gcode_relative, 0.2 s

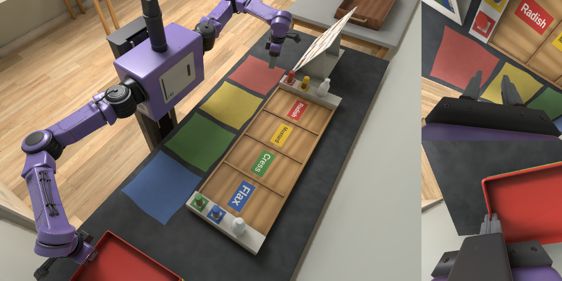R 332 -665 953, 0 0 -100, 99 16 0, 3. L 340 430 991, 0 0 -100, 39 -92 0, 44. Base. Camera 737 -532 1800, -36 43 -83, 79 62 -3

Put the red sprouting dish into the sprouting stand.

T1 G91 G1 X0.4 Y0.3 Z12.2 A0.0 B0.0 C0.0 S0.0
